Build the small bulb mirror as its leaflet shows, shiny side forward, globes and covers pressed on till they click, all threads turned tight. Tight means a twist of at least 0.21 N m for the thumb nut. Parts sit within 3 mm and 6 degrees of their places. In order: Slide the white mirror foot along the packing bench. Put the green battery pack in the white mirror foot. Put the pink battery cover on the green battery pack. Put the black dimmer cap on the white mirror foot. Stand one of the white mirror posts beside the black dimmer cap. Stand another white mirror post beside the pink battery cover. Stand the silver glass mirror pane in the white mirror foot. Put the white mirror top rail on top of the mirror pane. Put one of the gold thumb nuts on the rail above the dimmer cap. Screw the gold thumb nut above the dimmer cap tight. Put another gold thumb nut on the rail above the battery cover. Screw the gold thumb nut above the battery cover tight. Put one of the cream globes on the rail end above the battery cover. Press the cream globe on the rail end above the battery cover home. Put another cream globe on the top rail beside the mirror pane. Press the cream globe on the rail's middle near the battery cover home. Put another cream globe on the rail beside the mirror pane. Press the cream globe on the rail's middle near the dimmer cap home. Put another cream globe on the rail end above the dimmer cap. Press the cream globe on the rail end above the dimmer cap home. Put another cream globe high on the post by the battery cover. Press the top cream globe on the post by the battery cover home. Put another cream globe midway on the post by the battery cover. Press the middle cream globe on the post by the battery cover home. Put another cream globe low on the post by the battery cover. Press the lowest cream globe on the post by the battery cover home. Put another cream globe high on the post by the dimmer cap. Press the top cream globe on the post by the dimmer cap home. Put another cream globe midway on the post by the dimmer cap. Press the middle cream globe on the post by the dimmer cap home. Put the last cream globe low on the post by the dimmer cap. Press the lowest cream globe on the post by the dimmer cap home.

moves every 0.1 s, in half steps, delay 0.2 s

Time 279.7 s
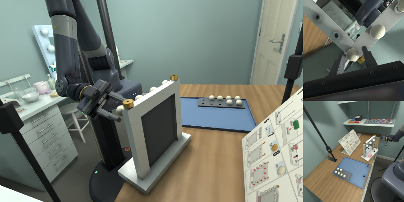C525 R477550348583524450555450567044e429457408

R459490526510516513500
R476492516515522520500
R486488514516524524500
R495484515514526524500
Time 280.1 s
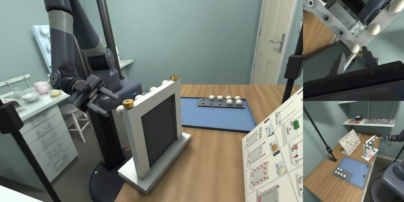C525 R468548354578530446562450561044e426451416

R506480515512526525500
R515478511512526523500
R521478509512526523500
R526480506511528521500
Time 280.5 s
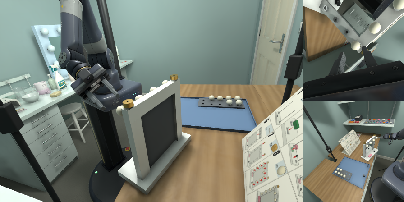C525 R467545357560549437580458543044e432442436

R529480503512530519500
R530484500513530516535
R529484497511532515500
R527488498510532513500
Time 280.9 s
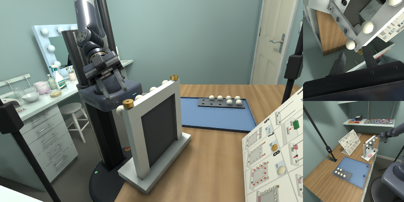C525 R472540358537563431593469521044e436439451

R527490498509532511500
R526492496509534511500
R523494493509534511500
R520498492508534510500
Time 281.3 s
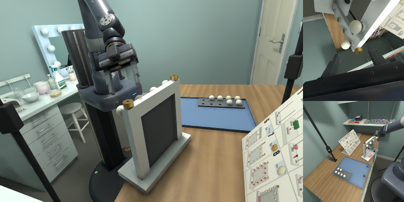C525 R479537358513571430597478495074e439439452

R518502491508534510500
R513506488506534510500
R505510487506534510500
R497514488506534510500
